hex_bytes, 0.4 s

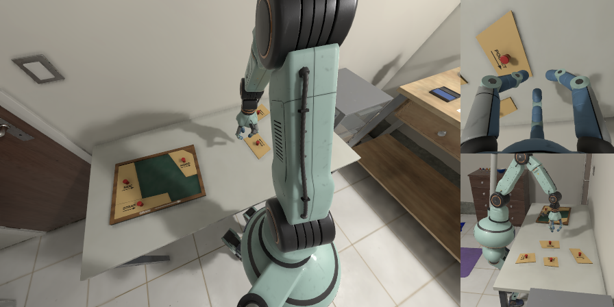R 72 585 502, -1 100 0, -97 -1 26, 33, tips 0 -25 146, 21 12 147, -21 12 146. Base. Camera 680, 0 83 55, 100 0 0

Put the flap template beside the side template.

4C53C87FD8017F68EAC37800800800800800800800800800800800800
